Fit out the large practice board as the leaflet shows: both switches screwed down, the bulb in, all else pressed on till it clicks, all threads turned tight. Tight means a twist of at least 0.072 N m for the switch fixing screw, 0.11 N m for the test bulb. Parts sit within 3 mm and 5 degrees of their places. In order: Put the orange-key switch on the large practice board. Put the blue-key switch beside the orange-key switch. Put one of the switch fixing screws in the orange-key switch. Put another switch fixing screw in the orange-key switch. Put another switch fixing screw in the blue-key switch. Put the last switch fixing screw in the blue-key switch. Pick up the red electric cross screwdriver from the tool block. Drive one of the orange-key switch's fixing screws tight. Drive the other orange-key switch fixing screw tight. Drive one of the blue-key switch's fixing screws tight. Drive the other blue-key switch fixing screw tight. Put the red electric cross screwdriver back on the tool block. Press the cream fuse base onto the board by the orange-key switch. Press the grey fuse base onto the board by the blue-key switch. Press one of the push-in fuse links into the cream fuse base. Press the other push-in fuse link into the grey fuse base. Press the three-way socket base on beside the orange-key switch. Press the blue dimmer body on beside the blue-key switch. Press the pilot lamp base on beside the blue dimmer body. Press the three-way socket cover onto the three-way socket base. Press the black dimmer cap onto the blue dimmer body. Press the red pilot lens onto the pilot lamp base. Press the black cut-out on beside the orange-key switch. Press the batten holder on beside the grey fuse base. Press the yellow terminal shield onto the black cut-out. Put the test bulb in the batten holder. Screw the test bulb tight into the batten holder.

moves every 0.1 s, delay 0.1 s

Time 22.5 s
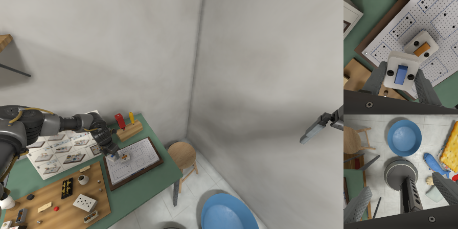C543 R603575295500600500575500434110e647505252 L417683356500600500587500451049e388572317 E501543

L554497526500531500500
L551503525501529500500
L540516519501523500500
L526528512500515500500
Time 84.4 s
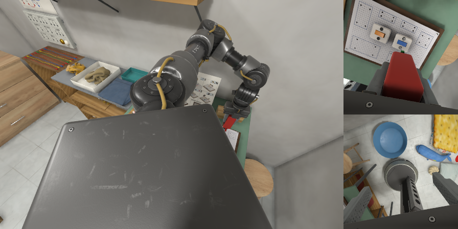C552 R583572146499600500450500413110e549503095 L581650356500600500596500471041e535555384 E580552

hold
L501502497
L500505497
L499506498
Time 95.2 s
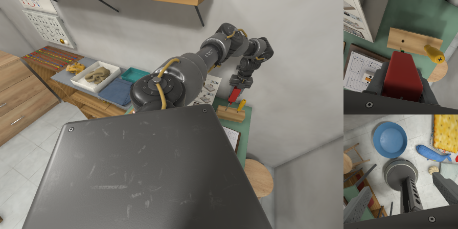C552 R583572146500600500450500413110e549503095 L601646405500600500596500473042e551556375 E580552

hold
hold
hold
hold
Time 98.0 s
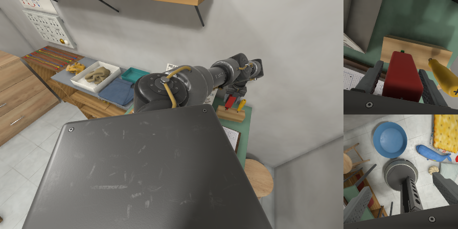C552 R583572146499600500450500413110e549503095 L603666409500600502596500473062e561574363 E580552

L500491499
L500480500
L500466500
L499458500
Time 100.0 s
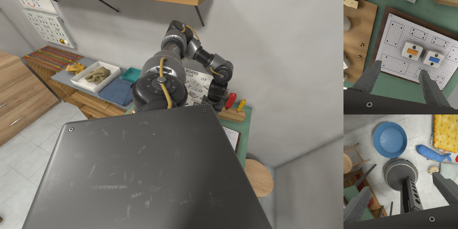C552 R583572146499600500450500413110e549503095 L553658369501600502594500466068e506558392 E580552

L442523474499502501500
L441523476499502501500
L441523478499502500500
L440522480499502500500
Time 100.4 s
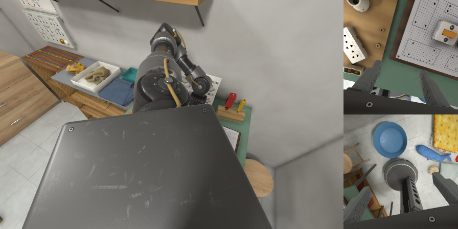C552 R583572146499600500450500413110e549503095 L529668358500600501593500463068e495560393 E580552

L440522483500502500500
L440524485500502500500
L446527487
L454530491500502499500
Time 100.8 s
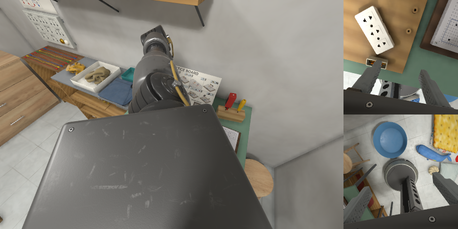C552 R583572146499600500450500413110e549503095 L504678351500600501592501460068e486562392 E580552

L468529495
L484524498e503520497
L496516499499500500500
hold
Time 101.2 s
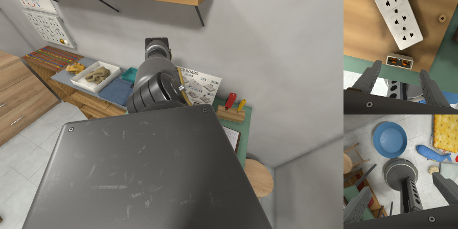C552 R583572146499600500450500413110e549503095 L490689348501600501591500458068e487570391 E580552

hold
hold
L500501500
L499507500
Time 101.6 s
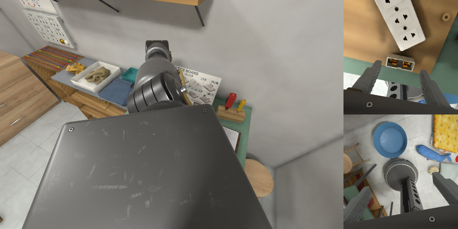C552 R583573146499600500450500413110e549503095 L490691348500600501591500458068e487571391 E580552

L499514500
L500518500500499500500
L500518501
L500514501
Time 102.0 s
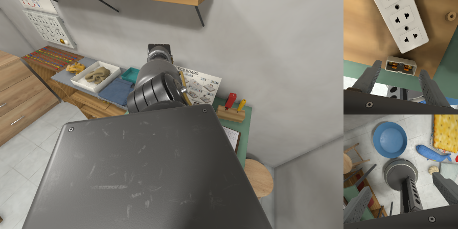C552 R583572146499600500450500413110e549503095 L490696348500600500591500459068e489576390 E580552

L500509500
L500504500
hold
hold
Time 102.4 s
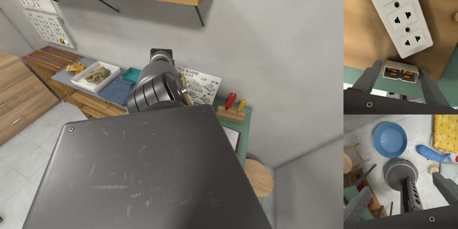C552 R583572146499600500450500413110e549503095 L490700348500600500591500459068e491579389 E580552

L500500500500500500460
L500500500500500500460
L500500500500500500460
L500500499500500500460
L500500499500500500490
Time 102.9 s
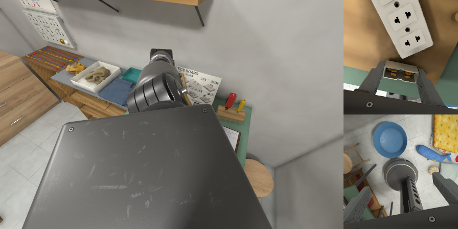C552 R583572146499600500450500413110e549503095 L490700348500600500591500459055e491579389 E580552

L500500500500500500490
L500500500500500500490
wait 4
L499487500
L502473501
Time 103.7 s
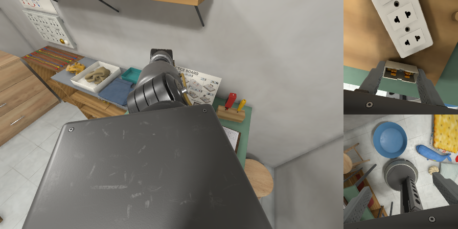C552 R583572146499600500450500413110e549503095 L490700348500600500591500459055e491579389 E580552

L517464507
L534464514500501500500
L549474519500502500500
L559485524
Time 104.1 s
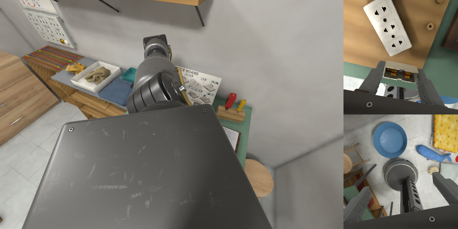C552 R583572146500600500450500413110e549503095 L499686352501600501591500458055e487567392 E580552

L564492526500501501500
L565494527500501501500
L565495526501502500500
L563495525501502500500
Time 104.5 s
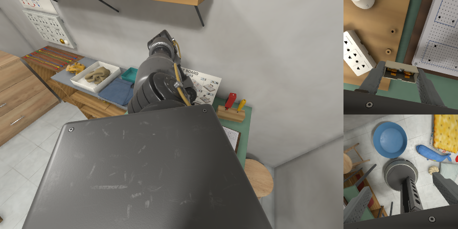C552 R583572146499600500450500413110e549503095 L525682362500600500590500457055e492566392 E580552

L564495525
L563495525500501500500
L564496525500502500500e542507493
L562500525e546508490
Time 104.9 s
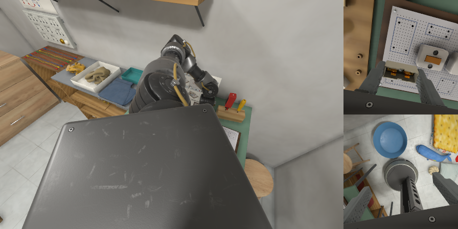C552 R583572146500600500450500413110e549503095 L552680373500600500589500455055e506570391 E580552

L553512521501502500500
L540524515
L521526508
L506522503
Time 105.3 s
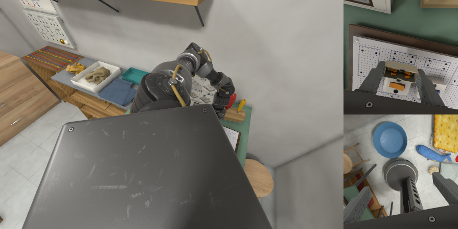C552 R583573146499600500450500413110e549503095 L572686381500600500588500453055e524575386 E580552

L498513501
hold
hold
hold
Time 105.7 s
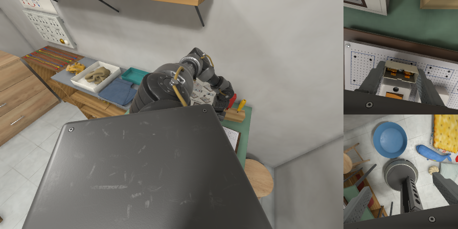C552 R583573146500600500450500413110e549503095 L572691381500600501588500453055e528579383 E580552

hold
L501502500
L500504501
L500506501
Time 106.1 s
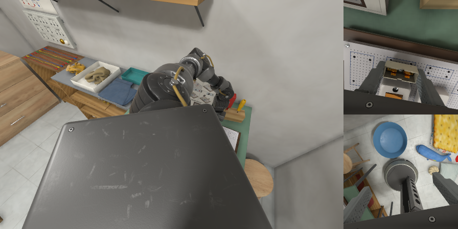C552 R583573146499600500450500413110e549503095 L572691381500600501588500453055e527579383 E580552

L500506500
L500506499
L500505500
L500505500
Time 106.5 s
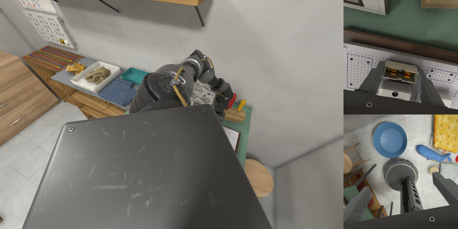C552 R583573146499600500450500413110e549503095 L572694381500600501588500453055e528581382 E580552

L500505500
L500508500
L500510500499499500500
L500512500
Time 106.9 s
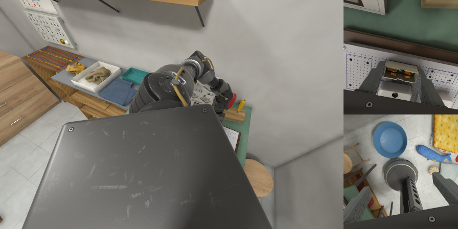C552 R583573147500600500450500413110e549503096 L573694382500600501588500453055e529582383 E580552

L500514500
L501502502500500500500
L501502501
hold
